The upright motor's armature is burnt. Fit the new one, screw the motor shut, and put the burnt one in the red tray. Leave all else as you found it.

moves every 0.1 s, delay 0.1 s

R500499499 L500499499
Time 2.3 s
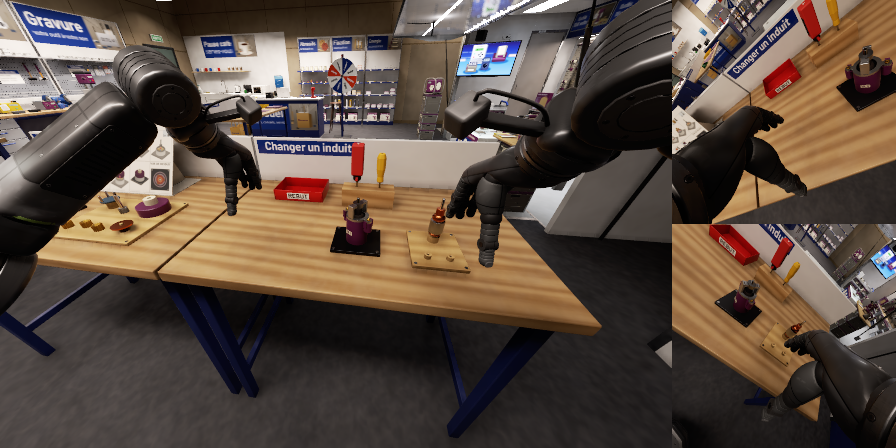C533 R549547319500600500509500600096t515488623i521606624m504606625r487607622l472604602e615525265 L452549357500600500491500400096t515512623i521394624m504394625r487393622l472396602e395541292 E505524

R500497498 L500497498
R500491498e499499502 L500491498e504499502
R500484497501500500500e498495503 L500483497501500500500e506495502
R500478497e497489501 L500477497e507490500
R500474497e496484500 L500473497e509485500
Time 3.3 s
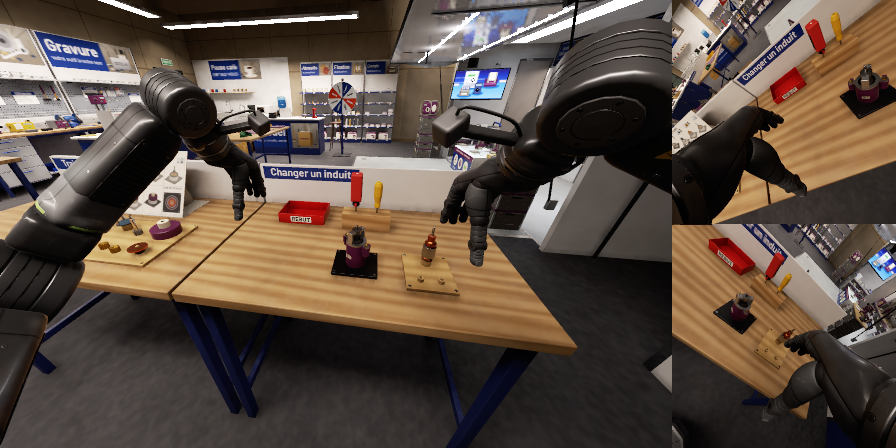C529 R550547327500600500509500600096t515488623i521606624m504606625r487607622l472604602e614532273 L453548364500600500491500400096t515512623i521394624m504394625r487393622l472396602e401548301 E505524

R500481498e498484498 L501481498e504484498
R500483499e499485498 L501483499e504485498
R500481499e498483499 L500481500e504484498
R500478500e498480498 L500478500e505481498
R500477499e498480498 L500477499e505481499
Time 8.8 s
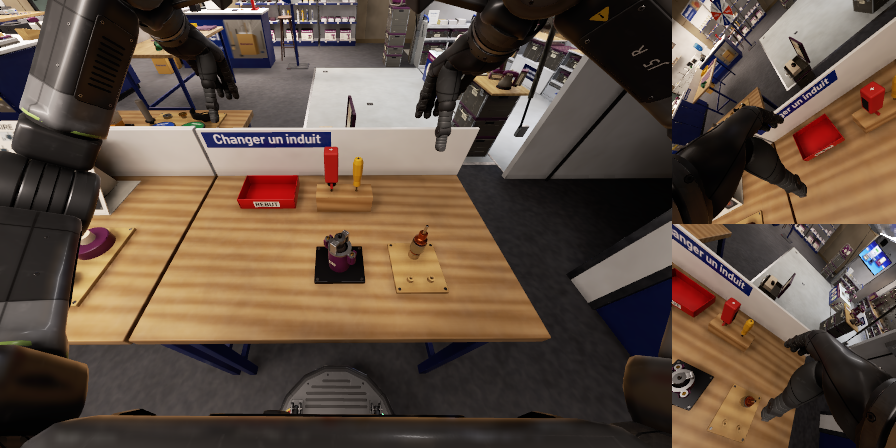C549 R541544347500600500500500600096t515488623i521606624m504606625r487607622l472604602e607530296 L441546375500600500500500400096t515512623i521394624m504394625r487393622l472396602e402549307 E500549

hold
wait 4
Ri501500500r500492501l500499501
Ri502500500m501500500r500462496l502480507
Rm502500500r502437471l505448498
Ri502500500m502500500r502447450l507438471
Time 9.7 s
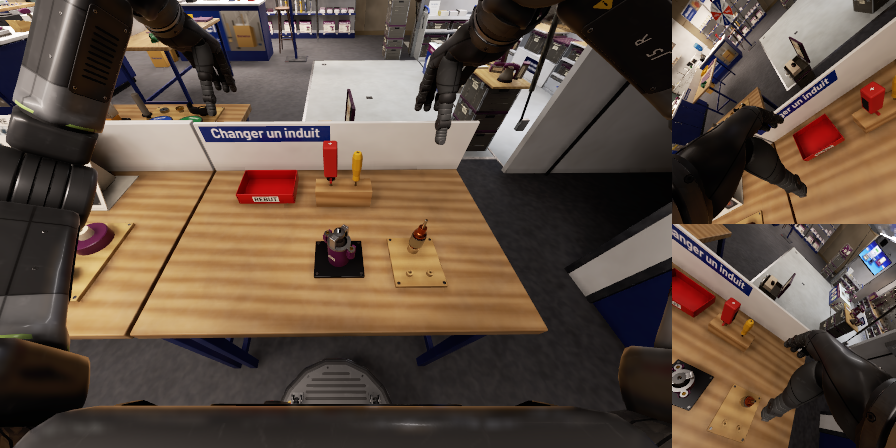C550 R541544347500600500500500600096t515488623i522605624m504606625r487593623l472599605e607529296 L441545376500600500500500400096t515512623i521394624m504394625r487393622l472396602e402549306 E500550

Rr502474452l505459452
Rr501496473l502487464
Rl500500483
Rr500500497
Rl500501497 Lt505497501i500497499m500499500
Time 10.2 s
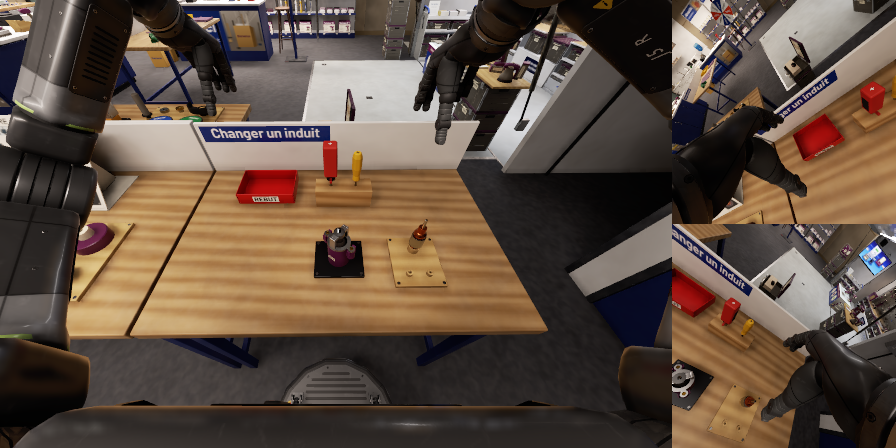C550 R541544347500600500500500600096t515488623i524605624m506606625r490540567l478538563e607529296 L441545376500600500500500400096t515512623i521394624m504394625r487393622l472396602e402549306 E500550

Rr500500499l501500498 Lt534476501i501487494m500492499r500497499
Rl501501499 Lt557446489i503478488m500478495r499488496l498496497
Lt552420469i505469477m500465486r497476488l494493495
Lt515413454i504475479m500469484r496473484l491487489
Lt484434462m500481487r497481487l490484486
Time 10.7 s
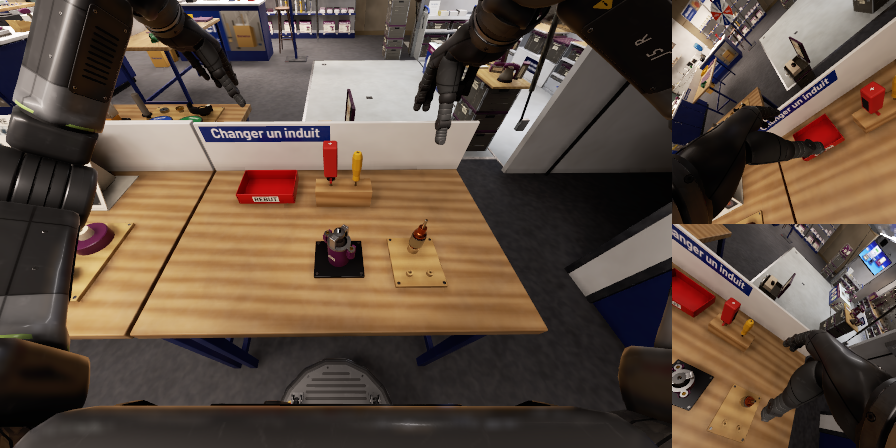C550 R541544347500600500500500600096t515488623i524605624m506606625r490540566l479539560e607529296 L441545376500600500500500400076t573463613i524373613m504371620r486380617l470394601e402549306 E500550

Lt478465479i501494493m500490491r498490492l494489489
Lt488490496i501499499m501496496l497495494
Lt493501505i502503503m500521514r500508506l499499499
Lt493511513i503513511m501580515r503554518l502522512
Lt485517515i503518513m501605476r506595492l510564507
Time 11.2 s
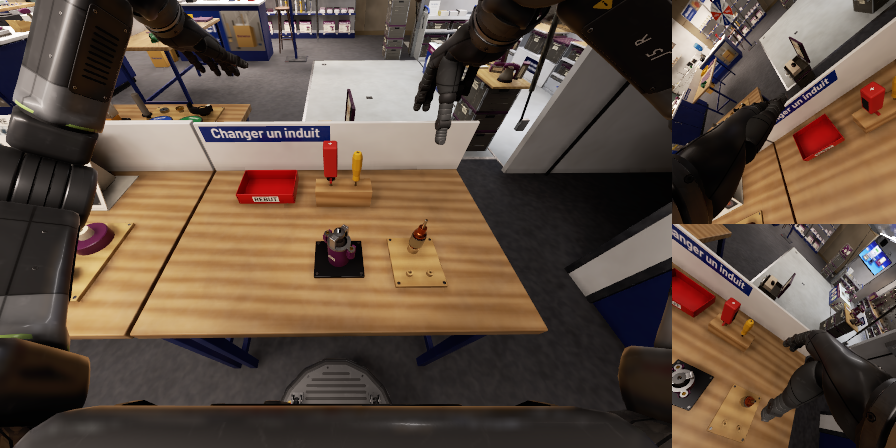C550 R541544347500600500500500600096t515488623i524605624m506606625r490540566l479539560e607529296 L441545376500600500500500400025t558399578i527362604m504355610r483362605l461382591e402549306 E500550

Lt477519512i501523513m501578441r506587451l516578475
Lt483512505i500515507r503544440l512553453
Lt490507502i500507502m500503476r501508462l508517458
Lt498502500i500504501m500500494
Lt499502501i501497498r500500496l501499495
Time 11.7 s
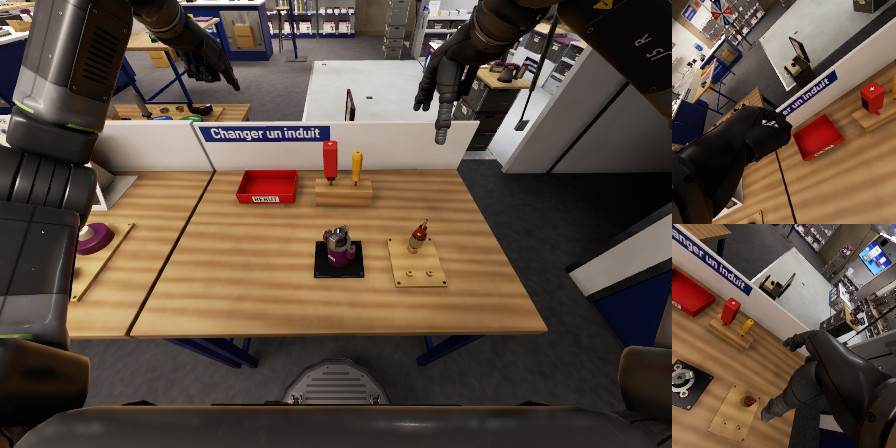C550 R541544347500600500500500600096t515488623i524605624m506606625r490540566l479539560e607529296 L441545376500600500500500400000t534420594i528393624m505460566r490463562l477463560e402549306 E500550

R497501502t500505501i500492501m500494500 L503501497502501500500t500501500i501496497l501500498
R491505509t500511501i500486501m500489500 L507506493504503499500i501494497l500499499
R483511518t500511501i500486500m500488500 L512514488508505498500l500500499
R475517527t500513500i500489500m500488500 L516521483512507497500i500496497
R469521533t500511500i500495500m500489500 L520526479515508496500i500496497
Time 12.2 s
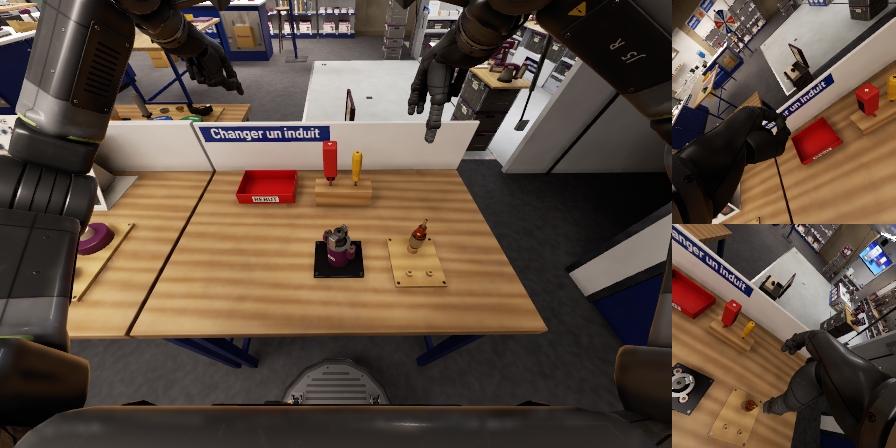C550 R537546351500600500500500600082t515497624i524592625m506596625r490540566l479539560e604530299 L443548374501600506496506400000t533422595i528394624m505460564r490463558l478462555e399553305 E500550

R467523536500501500500t500505500i500496500m500495500 L523529477516509496500i500496497
R467523536t500502500i500499500m501500500 L524529477516510496500i501496497
R467523537t500506500i500496500m500498500r500500499l500500499 L524529476516510496500i501496497
R467523537t500502500i500499500r500501500 L524529476516510495500i501496497
R467523537t500504500i500498500r500501500 L525529477516510495500
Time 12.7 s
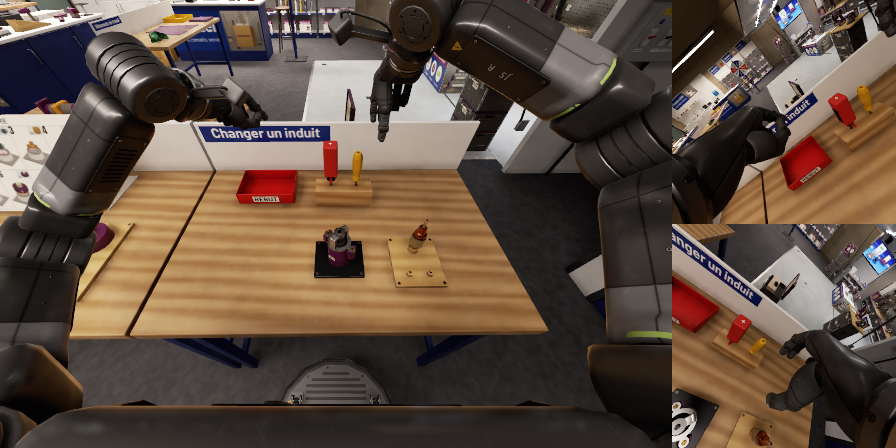C550 R521557369500600499501501600064t515508624i524585625m506588625r490540566l479539560e588533310 L455563364510594532482533407000t533422594i528394624m505460564r490463558l478463554e390571294 E500550

R467523537501501500500t500499500i500501500r500500501 L525530477516510496500
R467523538l500500501 L525530477516510496500i500496497
R468522537t500498500 L524529478516510496500i500496497
R470522535 L523528479515510496500
R474518529 L520524481513508497500i501496497
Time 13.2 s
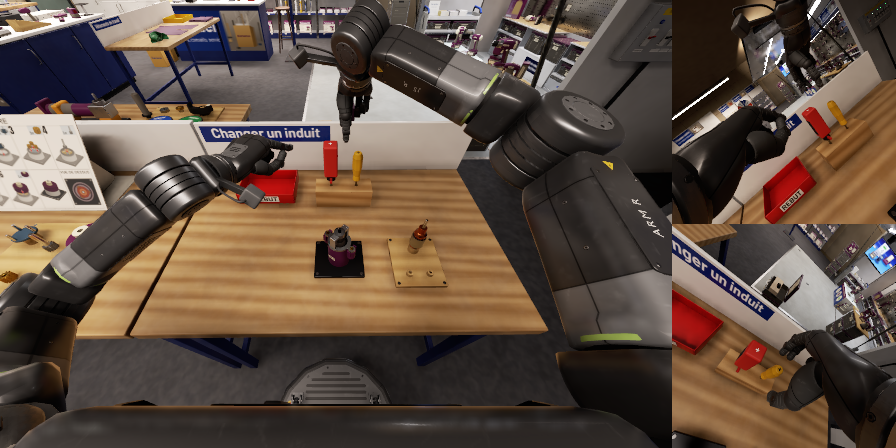C550 R505570388501600499502501600061t515509624i524585625m506585625r490540566l479539560e566538317 L468577354524581554471559425000t533422594i528394624m505460564r490463558l478463554e385588278 E500550

R481513522 L516518486510506497500i501496497
R490507513 L510510491506504498500i501496497
R497503505
hold
L502499500i500496497
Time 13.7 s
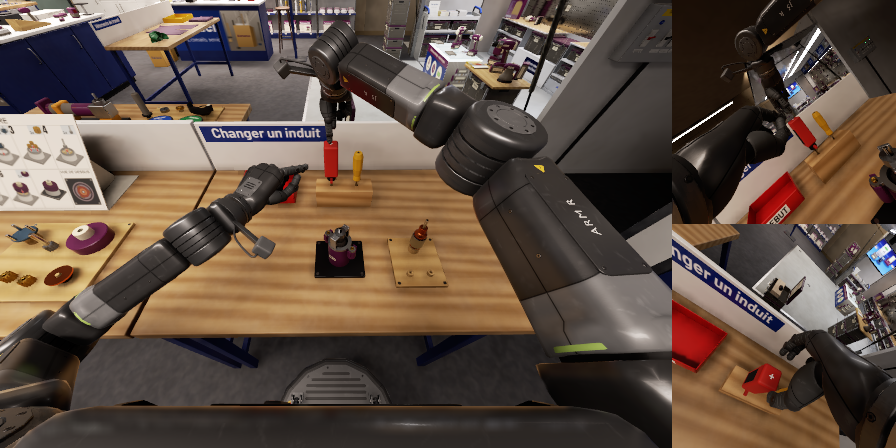C550 R496576399500600499502501600062t515508624i524585625m506585625r490540566l479539560e550540317 L475585348533571562467571437000t533422594i528394624m505460564r490463558l478463554e386597268 E500550

Li500496497
L501499499i500496497
Li501496497
R501497498 L501498498i501496497
Li501496497
L501498498501500500500i501496497
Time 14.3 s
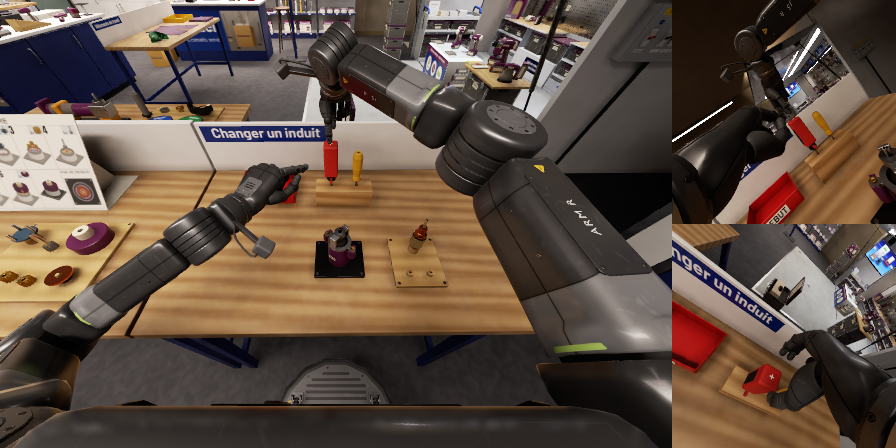C550 R496576399500600500502500600062t515508624i524585625m506585625r490540566l479539560e550540317 L475585349533571562467570437000t533422594i528394624m505460564r490463558l478463554e386597269 E500550

R502498499 L501498499i500496497
Li500496497
Li500496497
R501500498 Li501496497
R501507499501500500500 Li501496497
R501515499 Li501496497
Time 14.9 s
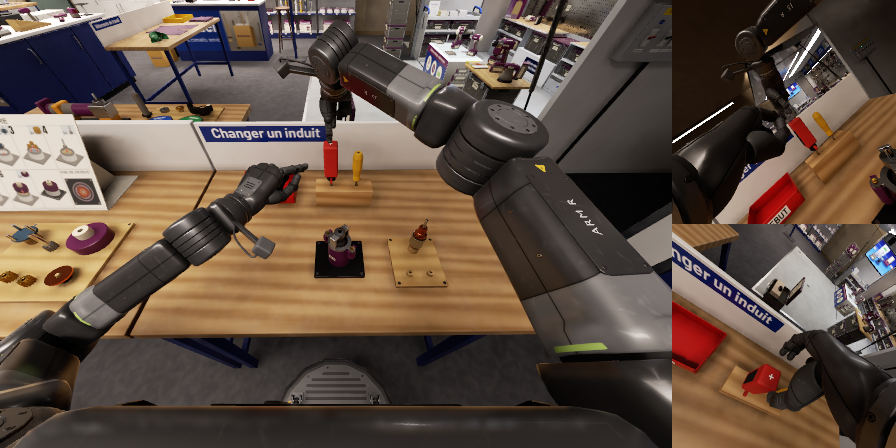C550 R496576399500600500502500600062t515508624i524585625m506585625r490540566l479539560e550540317 L475585349533571563467571437000t533422594i528394624m505460564r490463558l478463554e386597268 E500550

R501524499 Li500496497
R500529499 Li500496498
R501532499
R501530499
R501524499
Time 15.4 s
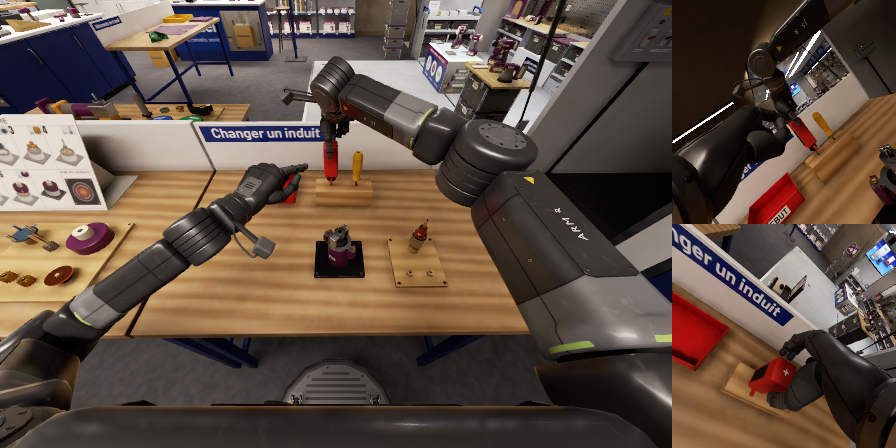C550 R496589399500600500502500600062t515508624i524585625m506585625r490540566l479539560e552546318 L475585349533571563467571437000t533422594i528394624m505460564r490463558l478463554e386597268 E500550

R501517498
R501508498
hold
hold
Rt500503500i500497500m500497500
R501498499t500505500i500495500m500495500
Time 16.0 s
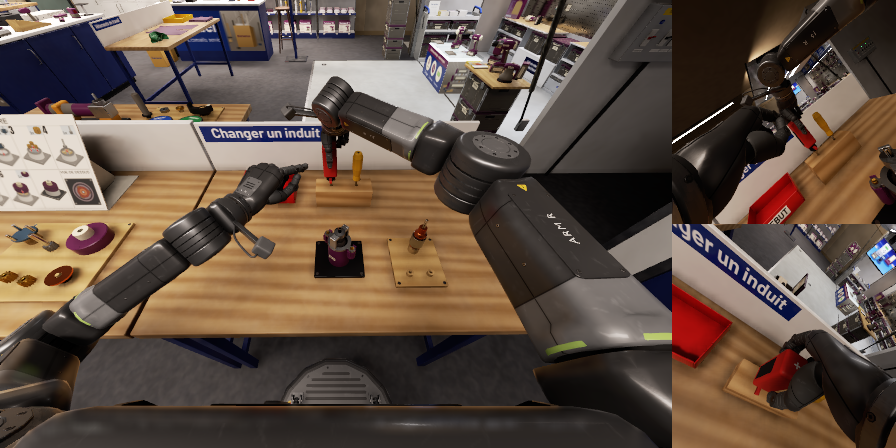C550 R496596399500600500502500600062t515508624i524585625m506585625r490540566l479539560e553550318 L474585349533571563467571437000t533422594i528394624m505460564r490463558l478463554e386597268 E500550

Rt500505500i500495500m500495500
Rt500505500i500495500m500495500
Rt500504500i500495500m500495500
Rt500504500i500495500m500495500
Rt500504500i500495500m500495500
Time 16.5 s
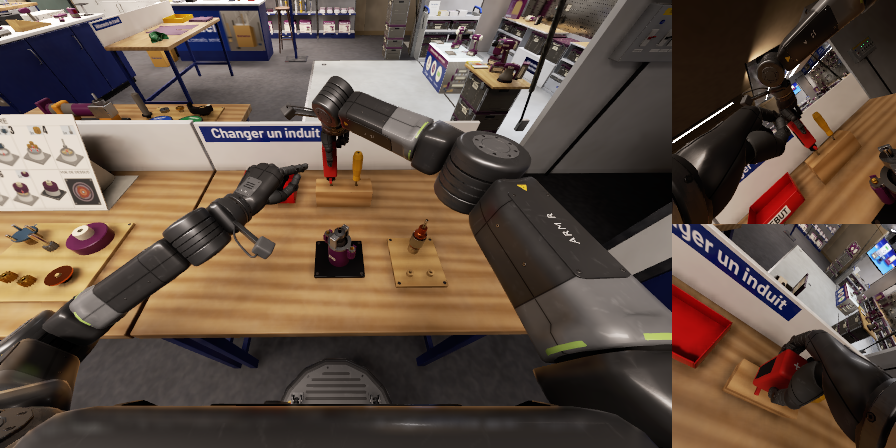C550 R496596399500600500502500600047t515515624i524577625m506577625r490540566l479539560e552550318 L474585349533571563467571437000t533422594i528394624m505460564r490463558l478463554e386597268 E500550

Rt500504500i500495500m500495500
Rt500504500i500495500m500495500
Rt500499500i500498500m500499500
Rt501513498i499494499m500494498r500500498l500500499
Rt502527493i498488497m500488495r500500497l501500497
Rt503537487i498482495m500483493
Rt502528492i499486497m500487496r500500497l501500497
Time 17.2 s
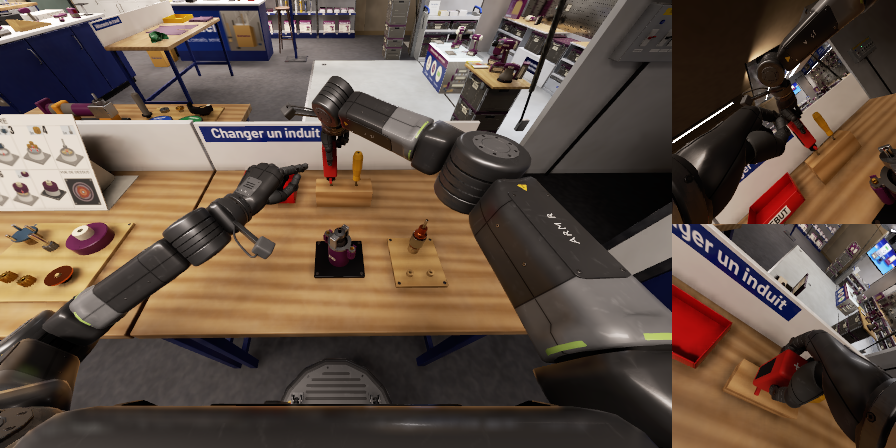C550 R496596399500600500502500600037t515520624i524571625m506572625r490540565l479539559e553550318 L474585349533571563467571437000t533422594i528394624m505460564r490463558l478463554e386597268 E500550

Rt502524494i499488497m499489497r500500497
Rm499488496r500500497l500500498
Rr500500497l500500498
hold
R501494499r500501497l500501498 L506499498500499501500
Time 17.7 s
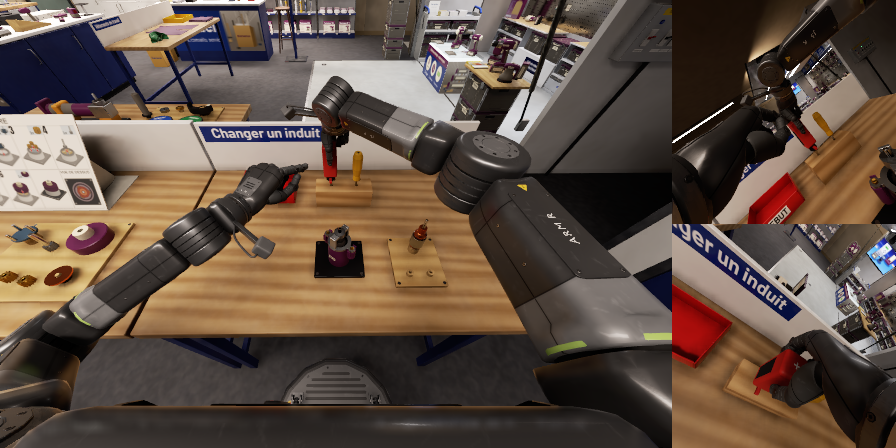C550 R496596399500600500502500600036t516520624i524571625m506572625r490540561l479540555e553550318 L474585349533571563467571437000t533422594i528394624m505460564r490463558l478463554e386597268 E500550

R501486499 L515500497500497500500
R501476499t501526493i499487497r500501498l500501498 L529501496500495500500e532521519
R501468498t502530491i498485496m500486495r500501498l500501498 L542502494500493500500
R502461498t502533489i498483495m500484494 L549501493500491501500
R502452499t503535488m499483494r499501499 L550501493500490501500
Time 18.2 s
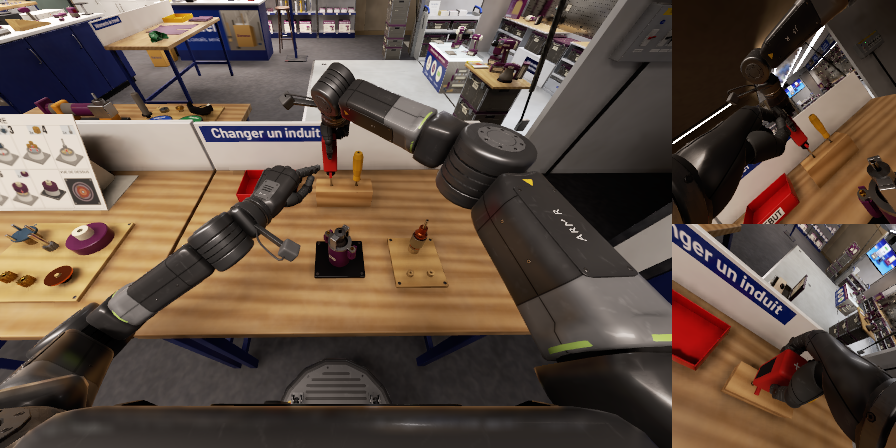C550 R496590398500600500502500600036t515520624i524571625m506572625r490541558l478541552e553546318 L482586348530571564470571436000t533422594i528394624m505460564r490463558l478463554e398605275 E500550

R503445495r499501499 L545501494500492500500
R506445486 L533501495500494500500
R512453474e524481497 L519500496500496500500
R518464462500499500500
R523477454
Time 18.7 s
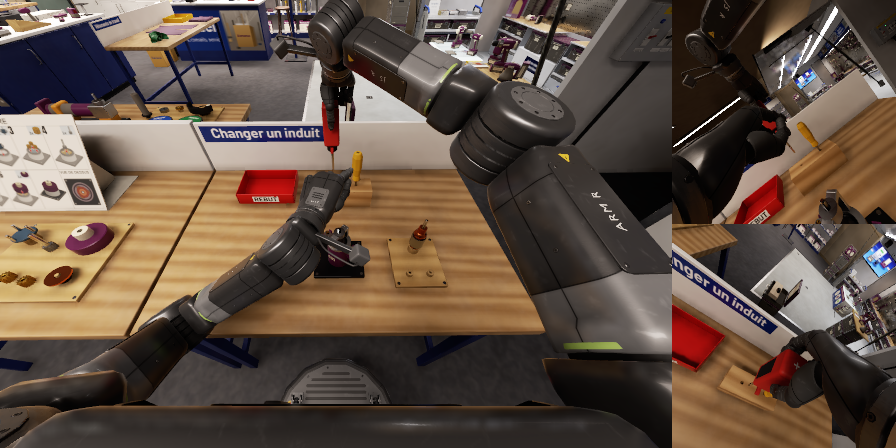C550 R498565394500600500502500600036t515521624i523571625m506572625r490542556l478541551e555534316 L502587345520571567479570432000t533422594i528394624m505460564r490463558l478463554e424615282 E500550

R525486451500499500500 L501499499
R522491456
R517494466499499500500
R509496479
R504498491
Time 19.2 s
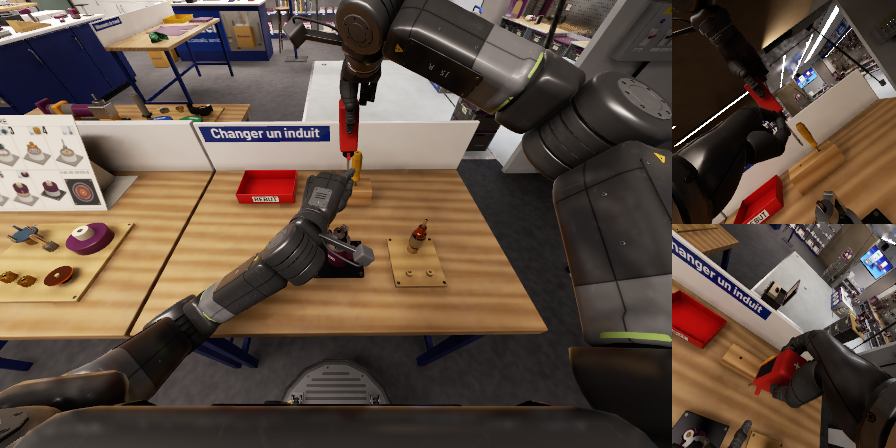C550 R508557373500600501500499600036t515521624i523571625m506572625r490542556l478541551e576532314 L503587346520571567480570432000t533422594i528394624m505460564r490463558l478463554e425615282 E500550

R500499497
hold
hold
hold
hold
hold
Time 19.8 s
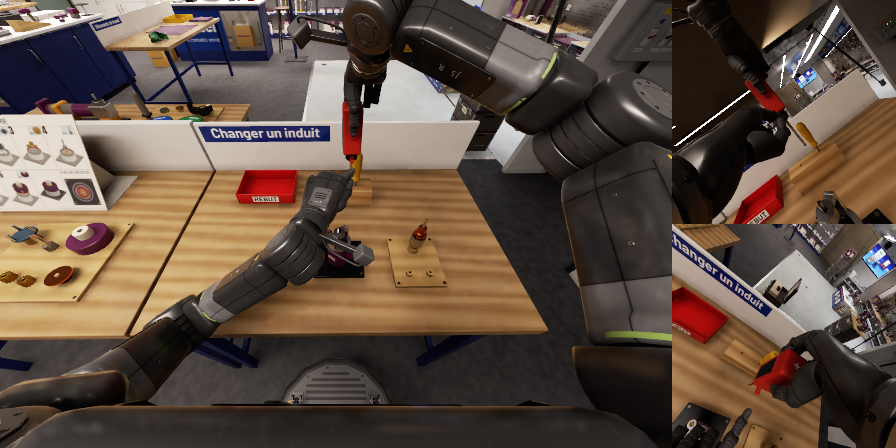C550 R509557371500600500500500600036t515521624i523571625m506572625r490542556l478541551e578532313 L503587346520571567480570432000t533422594i528394624m505460564r490463558l478463554e425615282 E500550

R499498499
hold
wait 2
R500498498 L500500505501500500500
L499501512e495495504
L499501515
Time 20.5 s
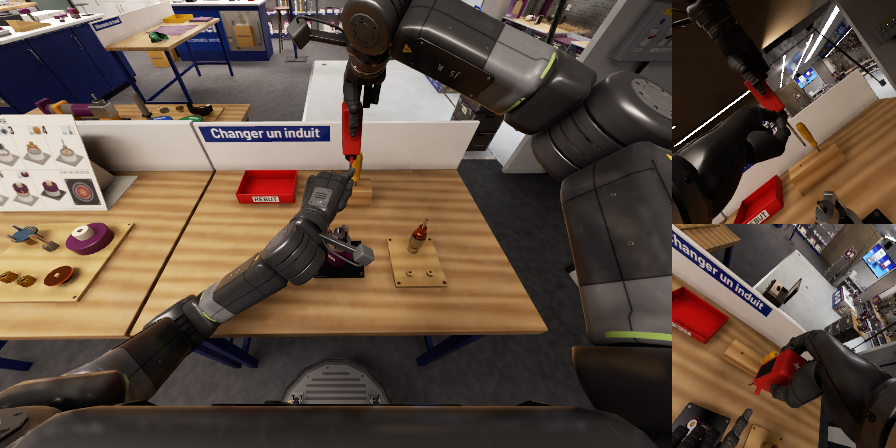C550 R509558371500600500500500600036t515521624i523571625m506572625r490542556l478541551e577532313 L503587346520571568480571432000t533422594i528394624m505460564r490463558l478463554e425615282 E500550

L499500513
L499500510
L500499508
L500499507i501496497
L500499507i501495496
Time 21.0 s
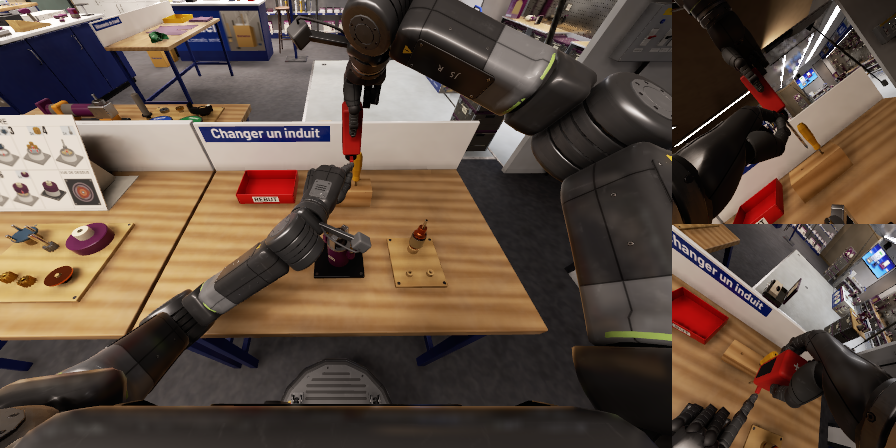C550 R509558371500600501500499600036t515521624i523571625m506572625r490542556l478541551e578532313 L503588353520571568480571432000t533422594i528395624m505460564r490463558l478463554e423613284 E500550

Li501496497
hold
Li499497498
Li499496498
hold
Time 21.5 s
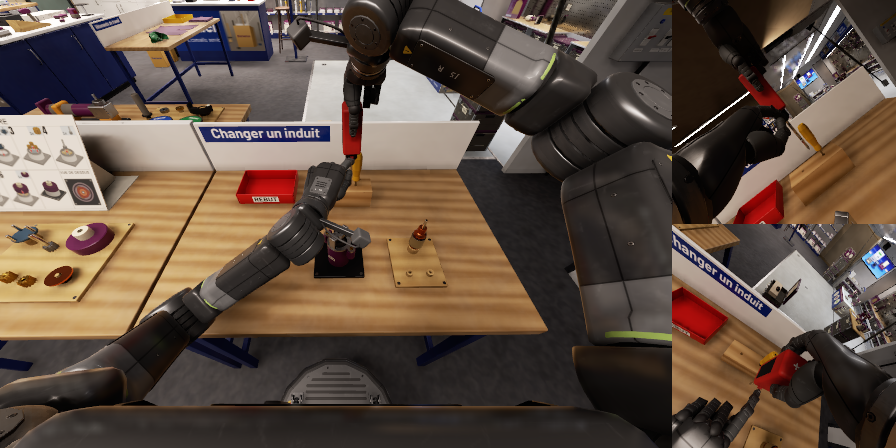C550 R509558371500600501500499600036t515521624i523571625m506572625r490542556l478541551e578532313 L503588355520570568480571433000t533422594i529393622m505460564r490463558l478463554e424613285 E500550

L499499494i500495498
L499499484
L488502481
L470508486i500501501e466500482
R500498494500498500500 L454512496
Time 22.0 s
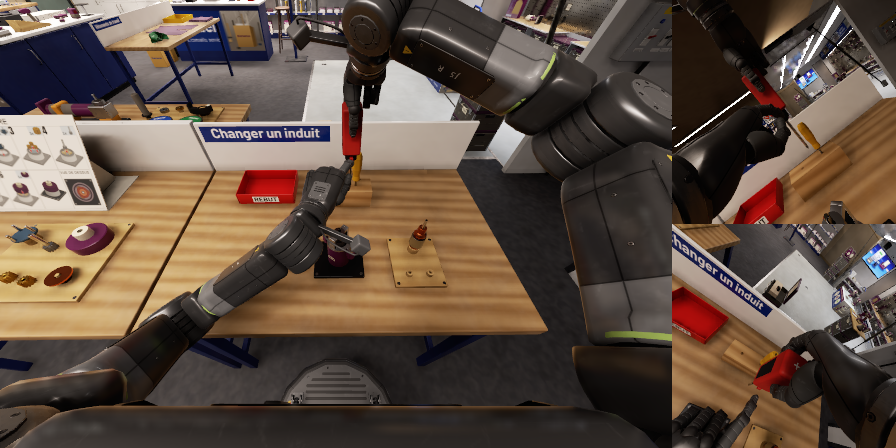C550 R509558371500600500500500600036t515521624i523571625m506572625r490542556l478541551e577532313 L501588350520571568480571433000t533422594i529388620m505460564r490463558l478463554e422614282 E500550

R499498487500495500500 L446515502499501500500
R500498476500491501500 L448516505496503502500i500501501
R501498464500487501500 L454517505492505505500
R503498456499485501500 L466515504488506507500e456463496
R503498451499483501500 L480512502485507508500e469463508
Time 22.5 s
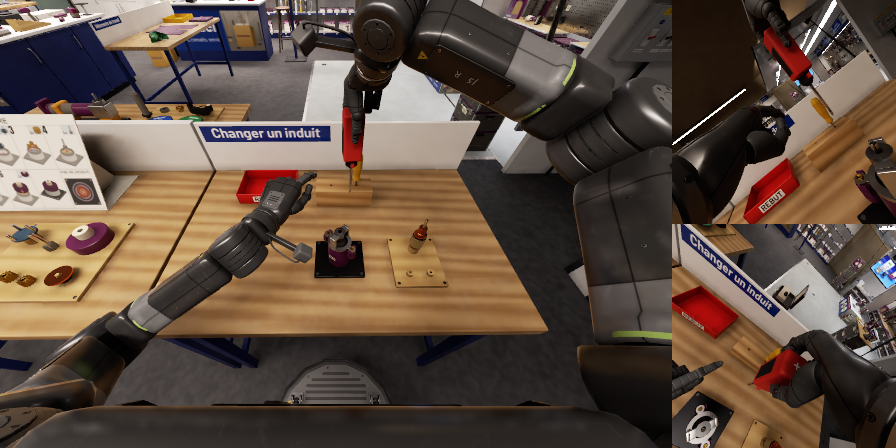C550 R509558363499600500489500599036t515521624i523571625m506572625r490542556l478541551e584533311 L478596351520575563475567430000t533422594i529390621m505460564r490463558l478463554e396607270 E500550

R503498451499482501500 L491509501484508508500e482468515
R502499451499481501500 L495509501484509509500e489474517
R502502453499482501500 L496510501484509509500
R501507456499484501500 L496510500483509509500
R501514468499489500500 L496509500484509508500
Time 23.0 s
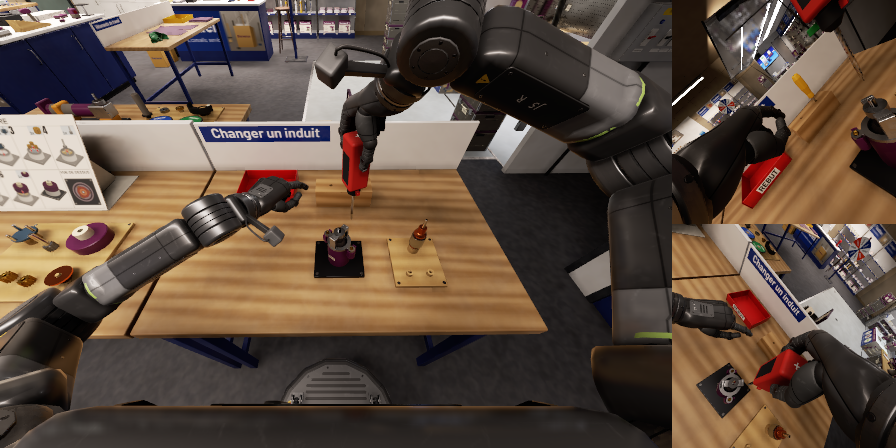C550 R510558339498600499459500591036t515521624i523571625m506572625r490542556l478541551e595536307 L470603352515591539456541420000t533422594i529390622m505460564r490463558l478463554e386591277 E500550

R501521482499494500500 L495509501484509508500
R501523494 L496510501484508508500
R500521498 L496510501484508508500
R500514499 L497508501487507507500
L498506500490506505500
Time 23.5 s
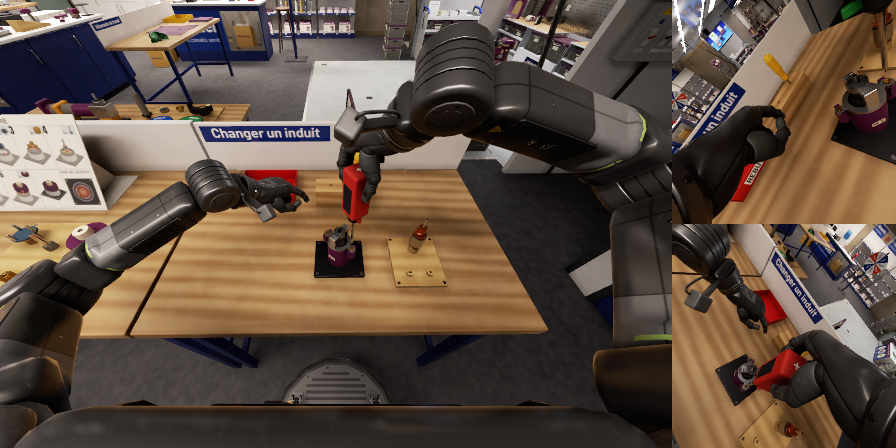C550 R510568330498600498450501586036t515521624i523571625m506572625r490542556l478541551e600542305 L467608351505599510441511420000t533422594i529390622m505460564r490463558l478463554e388584285 E500550

R501499498500499500500 L499503499494503503500
hold
hold
R500498499
hold
